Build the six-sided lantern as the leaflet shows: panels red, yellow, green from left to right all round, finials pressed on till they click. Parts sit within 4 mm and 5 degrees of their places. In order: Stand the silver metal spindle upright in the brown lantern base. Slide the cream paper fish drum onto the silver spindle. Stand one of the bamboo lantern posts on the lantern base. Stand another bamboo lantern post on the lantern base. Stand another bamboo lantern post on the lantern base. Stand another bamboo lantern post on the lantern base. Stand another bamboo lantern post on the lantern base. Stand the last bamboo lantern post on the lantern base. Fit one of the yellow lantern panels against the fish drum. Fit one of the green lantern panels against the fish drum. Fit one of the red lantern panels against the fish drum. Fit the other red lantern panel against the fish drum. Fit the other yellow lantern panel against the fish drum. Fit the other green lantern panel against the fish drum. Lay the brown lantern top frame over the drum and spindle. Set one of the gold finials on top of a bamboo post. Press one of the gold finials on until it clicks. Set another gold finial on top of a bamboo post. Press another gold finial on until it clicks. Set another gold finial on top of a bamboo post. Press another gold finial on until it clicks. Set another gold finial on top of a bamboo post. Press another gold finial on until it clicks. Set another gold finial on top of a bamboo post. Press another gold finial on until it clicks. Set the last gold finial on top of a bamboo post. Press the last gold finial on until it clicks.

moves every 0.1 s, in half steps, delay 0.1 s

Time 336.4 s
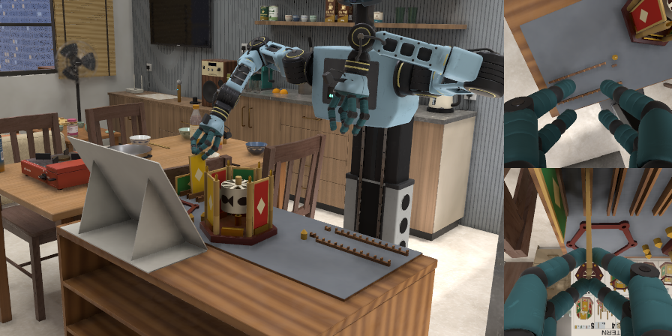C515 R460609707458580457572501431000t518493630i519509631m481506630r481495630e512530792 L560565596485599492456500590024t519520631i519480631m481480631r481520631e640530582

R497500501512500490500t500496500i500504500m500504500r500496500
R496502498520500483500t500489500i500510499m500511500r500490500
R497502496525500477500t500489500r500490500
R497502496531500471500t500493500i500506499m500508500r500491500
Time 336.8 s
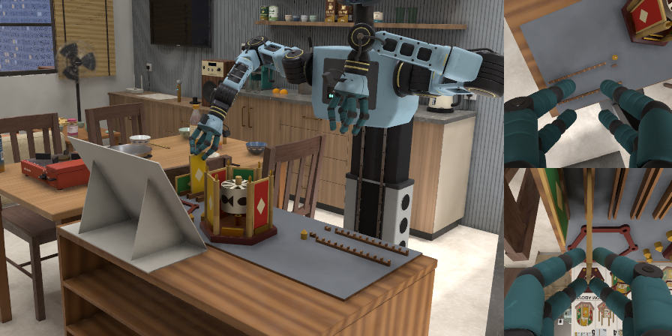C515 R459609707462584461572501431009t518488631i519514631m481510631r481490630e510530790 L560565596485598492456500590024t519520631i519480631m481480631r481520631e640530582

R498502495531500469500i500502500
R498502495534500468500m500502500
R499502493534500468500
R498504495534500468500
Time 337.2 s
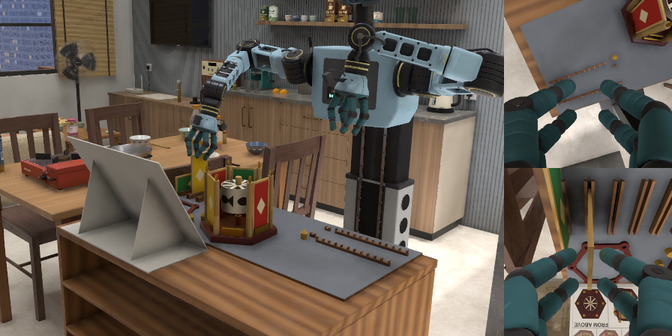C515 R459610707477595477572501431022t518481631i519519631m481518631r481481631e501532785 L560565596485598492456500590024t519520631i519480631m481480631r481520631e640530582

R498504495531500471500m500501500
R500502496526500475500
R502500496520500483500
R503500499512500490500
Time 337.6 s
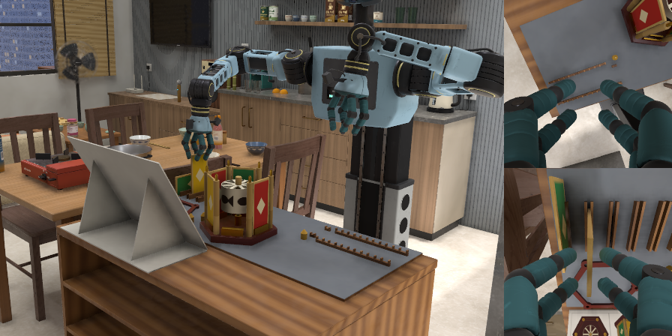C515 R458611706495600495572500431022t518481631i519519631m481519631r481481631e491538777 L560565596485598492456500590024t519520631i519480631m481480631r481520631e640530582

hold
hold
hold
hold
